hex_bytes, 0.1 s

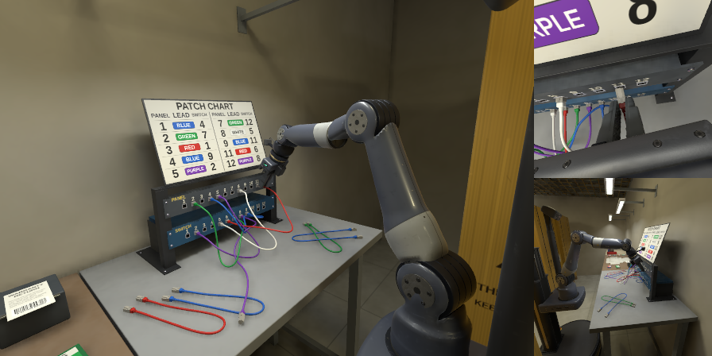R -22 252 1006, -44 83 35, 60 -2 80, 10. Base. Camera 1298, -1 22 97, 100 3 0

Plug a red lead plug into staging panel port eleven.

8077FD80D800800800FEF800800800
